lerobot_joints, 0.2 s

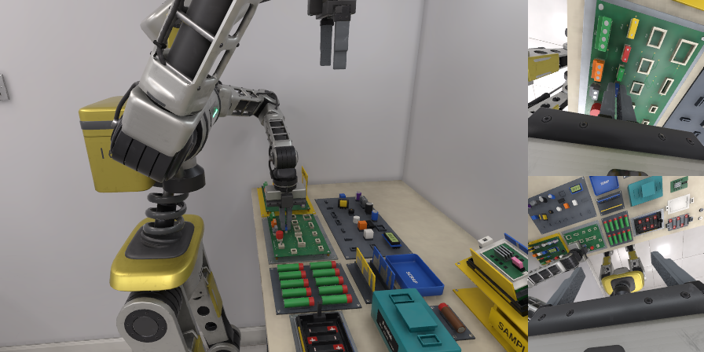R joints 148 16 -107 85 -35 98 -115, 340 -37 497, 0 0 -100, 0 -100 0, 110. L joints 74 56 -112 132 -122 71 -3, 273 191 33, 1 0 -100, 100 6 1, 5. Torso joints 472. Base. Camera 197 -693 523, 2 94 -35, 100 -3 -3
{"right_j1.pos": 148.4, "right_j2.pos": 16.3, "right_j3.pos": -106.5, "right_j4.pos": 85.1, "right_j5.pos": -35.2, "right_j6.pos": 98.4, "right_j7.pos": -115.3, "right_grip.pos": 100, "left_j1.pos": 73.9, "left_j2.pos": 55.7, "left_j3.pos": -112.1, "left_j4.pos": 132.1, "left_j5.pos": -122.4, "left_j6.pos": 71.0, "left_j7.pos": -3.0, "left_grip.pos": 5, "t1.pos": 472.4, "forward.pos": 0.0, "left.pos": 0.0, "turn_left.pos": 0.0}

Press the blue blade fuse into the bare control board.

{"right_j1.pos": 148.3, "right_j2.pos": 16.3, "right_j3.pos": -106.6, "right_j4.pos": 85.2, "right_j5.pos": -35.3, "right_j6.pos": 98.3, "right_j7.pos": -115.3, "right_grip.pos": 100, "left_j1.pos": 73.9, "left_j2.pos": 55.9, "left_j3.pos": -112.1, "left_j4.pos": 132.3, "left_j5.pos": -122.4, "left_j6.pos": 71.1, "left_j7.pos": -3.1, "left_grip.pos": 18, "t1.pos": 472.8, "forward.pos": 0.1, "left.pos": -0.1, "turn_left.pos": 0.0}
